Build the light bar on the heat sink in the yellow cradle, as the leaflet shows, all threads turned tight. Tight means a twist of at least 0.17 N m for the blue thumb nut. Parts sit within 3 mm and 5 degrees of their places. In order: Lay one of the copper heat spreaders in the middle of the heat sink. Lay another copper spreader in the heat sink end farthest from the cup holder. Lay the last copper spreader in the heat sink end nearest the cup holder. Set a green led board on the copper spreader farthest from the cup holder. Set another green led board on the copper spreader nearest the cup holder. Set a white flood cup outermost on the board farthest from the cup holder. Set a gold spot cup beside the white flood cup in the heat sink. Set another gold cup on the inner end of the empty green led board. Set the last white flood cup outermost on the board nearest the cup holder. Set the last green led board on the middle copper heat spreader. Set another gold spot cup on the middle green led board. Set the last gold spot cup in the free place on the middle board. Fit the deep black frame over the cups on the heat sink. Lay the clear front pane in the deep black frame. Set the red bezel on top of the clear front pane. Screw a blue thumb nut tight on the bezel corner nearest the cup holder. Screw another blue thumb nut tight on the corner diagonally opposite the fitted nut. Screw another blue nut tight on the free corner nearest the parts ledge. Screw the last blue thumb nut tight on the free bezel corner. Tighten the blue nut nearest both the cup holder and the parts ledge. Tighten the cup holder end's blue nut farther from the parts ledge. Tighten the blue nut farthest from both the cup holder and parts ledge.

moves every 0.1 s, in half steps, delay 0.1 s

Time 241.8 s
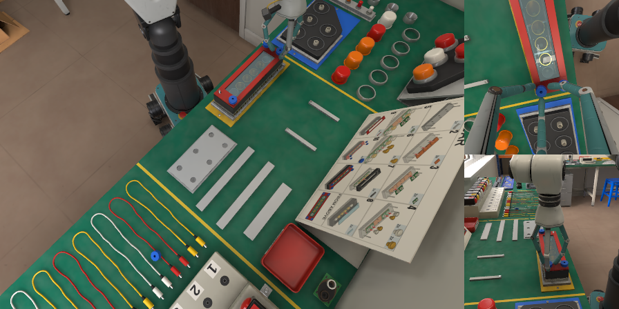C569 R537655397500600500459500591031t500478700i519511699m481511699e473545346

R499498501500352500500
R497500500500352500500
R500500500499352499500e501536479
R499500501499352499500
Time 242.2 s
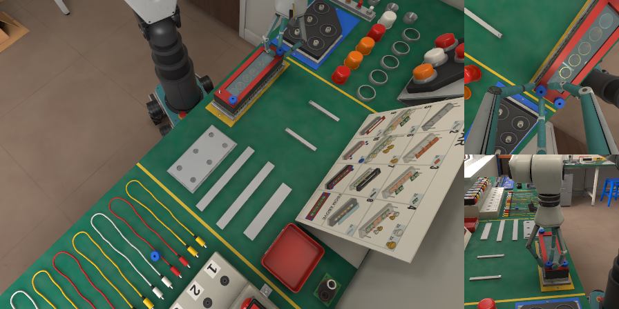C569 R537655397500600500404500528032t500477700i519511699m481511699e474553341

R499498501499352499500
R499498501500352500500
R499498501500354500500
R499498501500354500500
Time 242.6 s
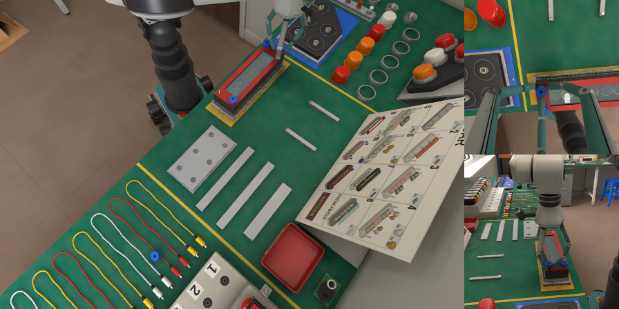C569 R537655397500600500411500455032t500477700i519511699m481511699e474559338

R500498503500352500500
R500498503499352499500
R500498503500352500500e503524494
R500498500500352500500
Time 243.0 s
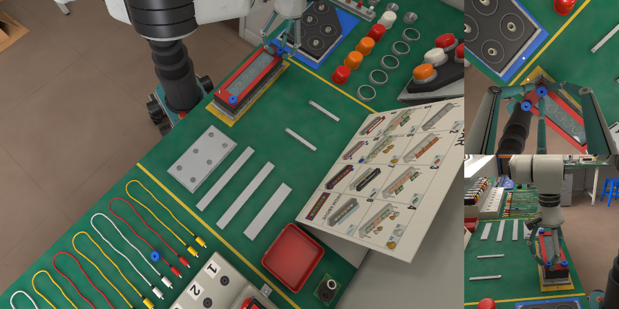C569 R537655397500600500476500403032t500477700i519511699m481511699e474564336

R499498501500352500500
R499500501499352499500
R499500501499352499500
R500498503499352499500
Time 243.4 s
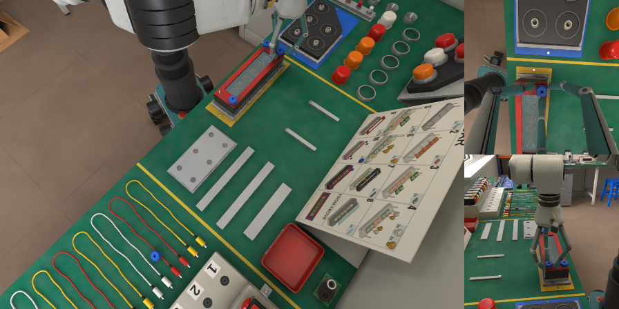C569 R537655397501600500566500425032t500477700i519511699m481511699e474568335

R500498503499352501500
R500498503499352501500t500506500i496498500m504497500
R499498501499352501500
R499498501500378500500t500506500i496498500m504498500
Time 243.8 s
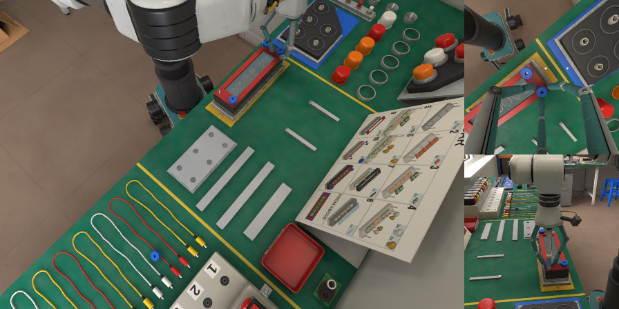C569 R537655397500600500600500490024t500482700i516509699m484509700e474572335

R499498501500424500500t500506500i496498500m504498500
R500498503500466500500t500506500i500499500m501500500
Rt500502499i498498499m503499499
Rt500506497i493495497m509496497
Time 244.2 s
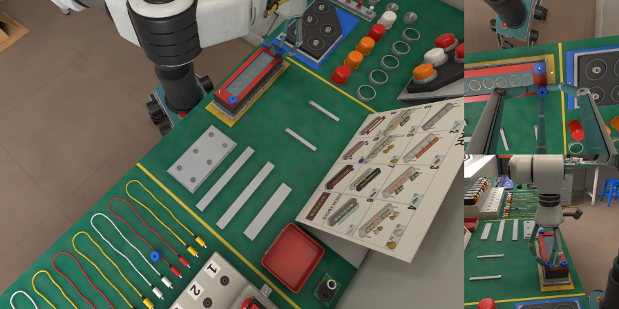C569 R536655397500600500597500524021t500485700i515509699m484508700e474573334

Rt500509496i489494496m513494495
Rt500506498i493496498m509497497
hold
R500498503500526500500t500507498i492496498m510497497
R500498503500572500500e500486503
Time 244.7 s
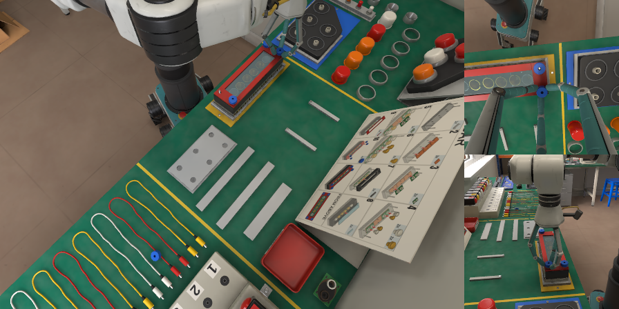C569 R536655397500600500598500521020t500485699i515508699m485508699e474573334

R500498503500614500500i491496497
R500498503500638500500m509495497
R500498503500644500500i489497497m510494497
R501498501500646500500t500508497i488497496m510494496
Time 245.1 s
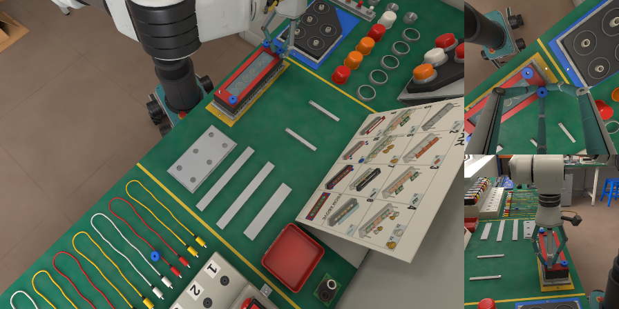C569 R536655397500600500588500452019t500485699i515507699m486509699e474570335

R500498500500648500500
R500498500500648500500
R500498500500648500500
R500498500499648499500e497472506
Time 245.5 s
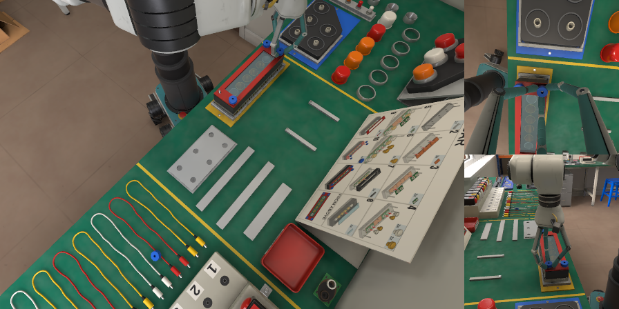C569 R537655397500600500522500402019t500485699i515508699m486508699e474567336

R500498500499648499500
R499498499500648500500
R499498499500648500500i488498497m510494497e499470510
R499498499500648500500
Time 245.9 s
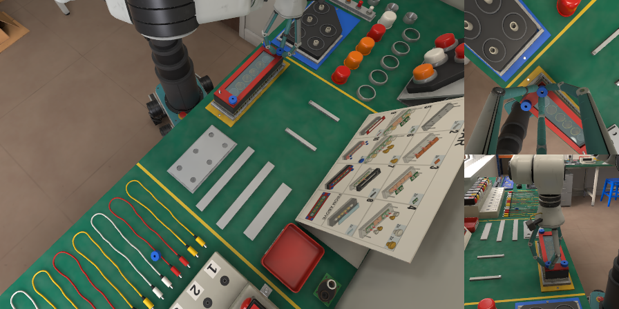C569 R537655397500600500440500420019t500485699i515508699m486508699e474562337

R497498500500648500500
R497498500500648500500
R497498500500648500500e496462513
R496496501500648500500
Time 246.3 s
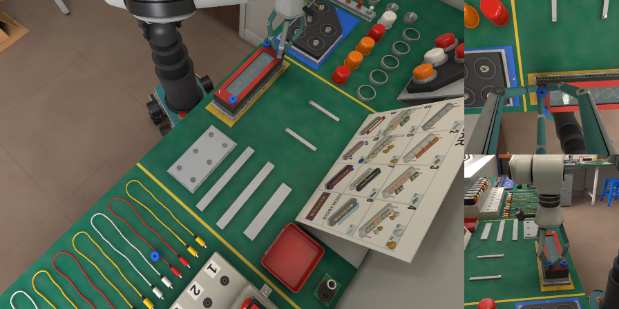C569 R537655397500600500400500493019t500485699i514508699m485508699e474557340

R496498501500648500500
R496498501500648500500
R496498501500648500500
R497498503500648500500
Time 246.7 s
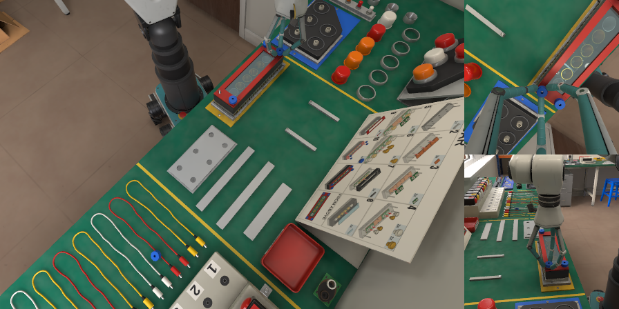C569 R537655397500600500437500578019t500485699i514508699m485508699e473550343

R497496503500648500500
R497496503500648500500e496454533
R497496503501648499500
R497498503501648499500
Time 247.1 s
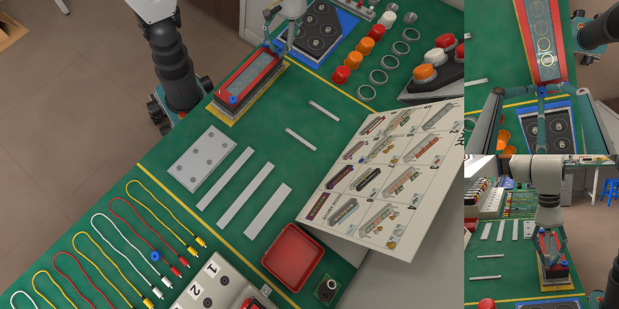C569 R537655397500600500518500598019t500485699i514508699m485507699e473542349

R497498503501622499500t500504499i494499498m506497498
R500498503500578500500t500501500i501500500m501500500
R500496503500536500500t500499500m499501500
Rt500498500i501501500m499501500
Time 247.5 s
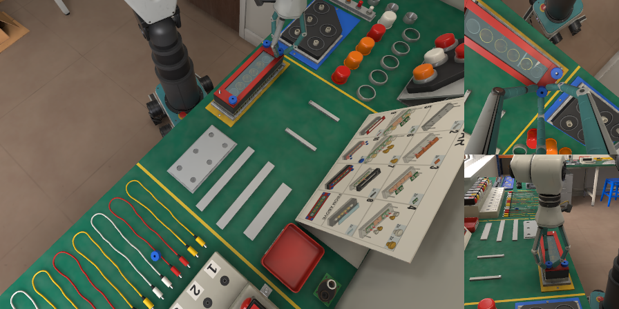C569 R537655397500600500559500581022t500484699i516508699m484508700e473537354

R499498501500504500500t500498500i501502500m498501500
R499498501t500498500i502502500m498501500
Rt500497500i503502500m497502500
Rt500497500
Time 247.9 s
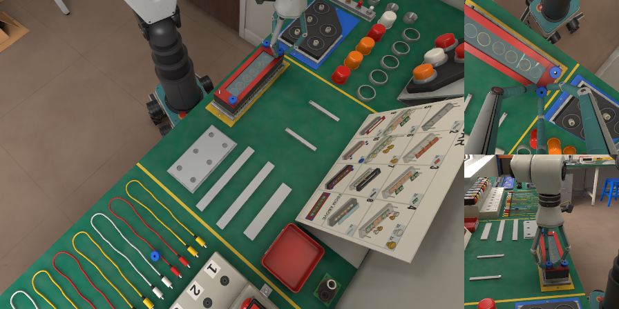C569 R537655397500600500560500580027t500481699i518510699m482509700e473537354

Rt500497500
R499498501500492500500m500501500
R499498501500452500500
R500500503500406500500
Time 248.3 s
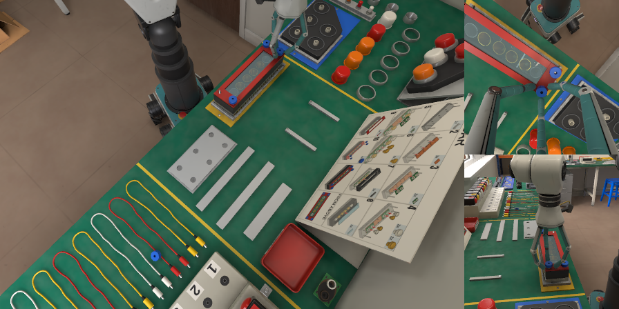C569 R537655397500600500549500587031t500478699i519511699m480511700e473538353

R501500501500370500500
R500500500500356500500
R500498500500352500500
R499498501500352500500
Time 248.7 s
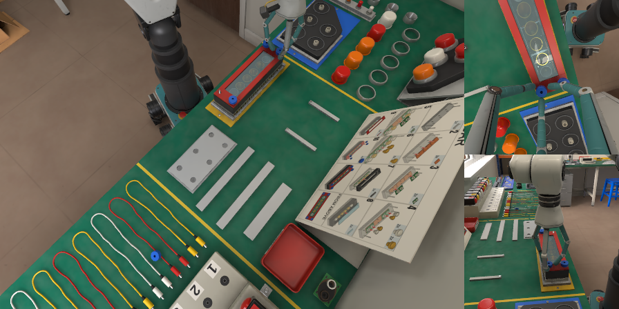C569 R537655397500600501479499598031t500478699i519511699m480511700e473545346

R500500503499352499500
R500500503499352499500
R499500501499352499500
R499498501500352500500e501536479
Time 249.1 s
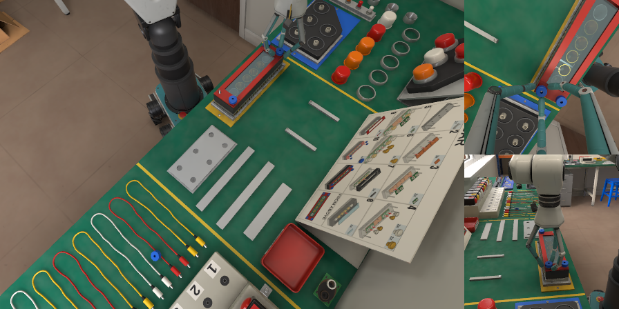C569 R537655397500600500412500548031t500478699i519511699m480511700e474553341

R499498501500352500500
R500498503500352500500
R500498503499352499500
R499498501499352499500
